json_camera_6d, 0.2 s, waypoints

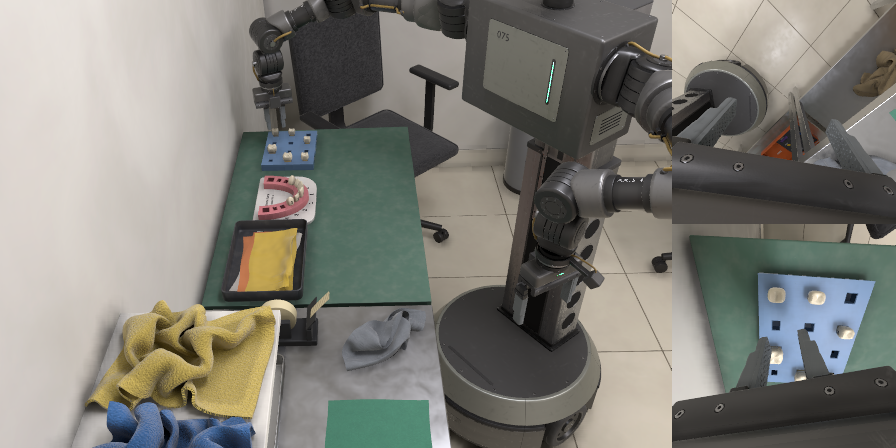R -184 -307 2000, 5 78 63, 97 -20 17, 33. L 405 161 1280, 5 77 63, -89 32 -33, 108. Base. Camera 1096, -5 -78 -63
{"right": {"position": [-0.184, -0.307, 2.000], "rotation": [-0.253, -0.599, 0.760, 0.966, -0.196, 0.167], "gripper": 0.033}, "left": {"position": [0.405, 0.161, 1.280], "rotation": [0.455, 0.548, -0.702, -0.889, 0.321, -0.326], "gripper": 0.108}, "base": [0.000, 0.000, 0.000]}

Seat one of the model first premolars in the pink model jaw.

{"right": {"position": [-0.190, -0.325, 2.024], "rotation": [-0.141, -0.617, 0.774, 0.989, -0.127, 0.079], "gripper": 0.034}, "left": {"position": [0.405, 0.161, 1.279], "rotation": [0.455, 0.548, -0.702, -0.889, 0.321, -0.325], "gripper": 0.108}, "base": [0.000, 0.000, 0.000]}
